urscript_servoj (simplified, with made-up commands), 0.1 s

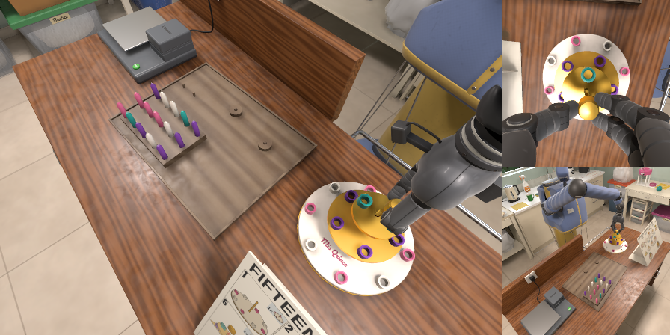R joints 123 2 -111 108 -62 26 3, 609 175 196, 0 -1 -100, -98 -21 1, 18, tips 0 -21 176, 15 20 178, -15 19 178. Torso joints 575. Camera 898 178 594, -26 -43 -86, -85 52 0
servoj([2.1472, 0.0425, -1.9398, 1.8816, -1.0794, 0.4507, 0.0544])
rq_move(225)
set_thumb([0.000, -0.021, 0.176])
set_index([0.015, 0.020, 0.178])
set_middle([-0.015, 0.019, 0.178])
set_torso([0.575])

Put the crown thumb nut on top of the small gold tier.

servoj([2.1441, 0.0457, -1.9528, 1.8827, -1.0865, 0.4478, 0.0437])
rq_move(250)
set_thumb([0.000, -0.016, 0.174])
set_index([0.015, 0.015, 0.177])
set_middle([-0.015, 0.015, 0.177])
